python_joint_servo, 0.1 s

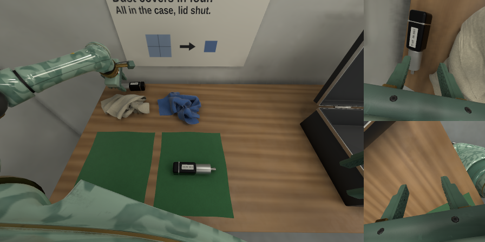R joints 93 80 -75 137 136 -119 14, 340 -317 193, 0 0 -100, -99 10 0, 58. L joints 68 65 -66 92 80 -79 -20, 579 447 81, 43 14 -89, -85 -27 -45, 48. Torso joints 288. Base. Head 17 54. Camera 156 22 513, 56 17 -81, 30 -95 0
right.servo_j([1.624, 1.390, -1.309, 2.393, 2.377, -2.080, 0.241])
right.gripper.move(0.058)
left.servo_j([1.182, 1.135, -1.143, 1.611, 1.396, -1.379, -0.355])
left.gripper.move(0.048)
torso.move(0.288)
base.move(0.000, 0.000, 0.000)
head.move(0.302, 0.947)

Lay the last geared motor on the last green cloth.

right.servo_j([1.624, 1.392, -1.309, 2.394, 2.377, -2.079, 0.240])
left.servo_j([1.163, 1.119, -1.136, 1.544, 1.354, -1.307, -0.418])
